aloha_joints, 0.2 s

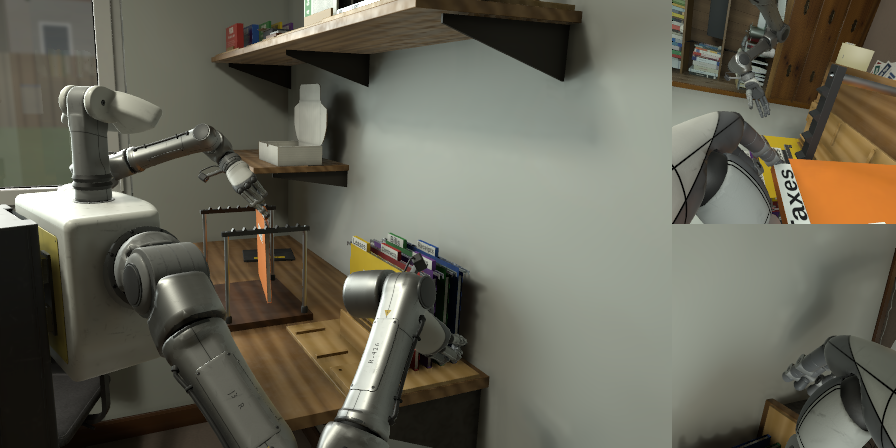R joints -2 54 27 129 -128 77 -37, 539 -403 214, 85 49 -17, 23 -66 -71, 104, tips 9 -10 133, 25 112 135, 7 113 135, -11 113 131. L joints 62 83 -36 112 132 -63 -85, 590 254 316, 53 -31 -79, 45 89 -5, 53, tips 11 -4 135, 16 -100 137, 7 -47 70, -11 -45 62. Torso joints 740. Base. Camera -285 -1010 619, 66 72 -22, 74 -67 2
[1.075, 1.456, -0.623, 1.963, 2.306, -1.092, -1.488, 0.51, 0.011, -0.004, 0.135, 0.016, -0.100, 0.137, 0.007, -0.047, 0.070, -0.011, -0.045, 0.062, -0.039, 0.941, 0.472, 2.258, -2.228, 1.339, -0.652, 1.00, 0.009, -0.010, 0.133, 0.025, 0.112, 0.135, 0.007, 0.113, 0.135, -0.011, 0.113, 0.131, 0.740, 0.000, 0.000, 0.000]

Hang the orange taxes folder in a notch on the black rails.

[1.084, 1.456, -0.620, 1.960, 2.305, -1.104, -1.486, 0.37, 0.012, -0.033, 0.132, 0.017, -0.077, 0.139, 0.007, -0.048, 0.068, -0.011, -0.046, 0.060, -0.041, 0.940, 0.472, 2.258, -2.228, 1.338, -0.653, 1.00, 0.009, -0.010, 0.133, 0.025, 0.112, 0.135, 0.007, 0.113, 0.135, -0.011, 0.113, 0.131, 0.740, 0.000, 0.000, 0.000]
